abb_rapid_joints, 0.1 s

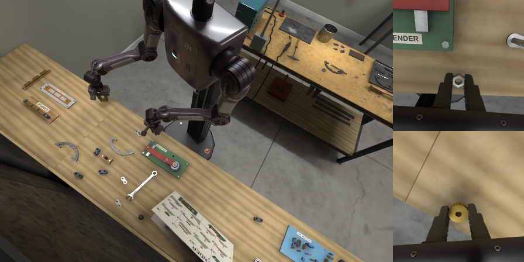R joints 2 15 23 68 -44 -71 -35, 406 -426 836, 0 0 -100, 79 -61 0, 26. L joints -6 2 -48 83 12 -77 49, 297 -33 837, 0 0 -100, 22 -98 0, 16. Torso joints 942. Base. Camera 538 428 1967, -36 -24 -90, -74 67 11
T_ROB_R: MoveAbsJ [1.7,15.5,23.4,68.4,-44.1,-70.8,-34.5], vmax, fine, tool0;
T_ROB_R: g_MoveTo 26.3;
T_ROB_L: MoveAbsJ [-5.5,2.0,-48.1,82.9,11.9,-77.1,49.1], vmax, fine, tool0;
T_ROB_L: g_MoveTo 15.8;
Set_torso [942.5];
Set_base [0.0,0.0,0.0];

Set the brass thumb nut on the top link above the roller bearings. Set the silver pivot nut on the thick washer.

T_ROB_R: MoveAbsJ [2.2,9.1,32.4,78.2,-53.8,-81.7,-31.9], vmax, fine, tool0;
T_ROB_R: g_MoveTo 16.3;
T_ROB_L: MoveAbsJ [-6.0,5.7,-49.8,94.2,16.7,-85.7,52.3], vmax, fine, tool0;
T_ROB_L: g_MoveTo 8.2;
Set_base [-0.1,-0.1,0.0];
